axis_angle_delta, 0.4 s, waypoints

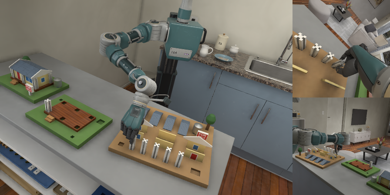R 687 -220 938, 0 0 -100, 94 -34 0, 13, tips 15 27 124, 15 65 126, 7 43 74, -10 40 66, -22 39 59. Base. Camera 1323 -265 1538, -85 9 -53, 1 99 15

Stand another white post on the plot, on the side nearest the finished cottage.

position: -0.1 0.0 -0.2; gripper: 0.4; thumb: 0.0 0.4 0.0; index: 0.1 -0.7 0.0; middle: 0.0 0.0 0.0; ring: 0.0 0.0 0.0; little: 0.0 0.0 0.0
base: 0.0 0.0 0.0
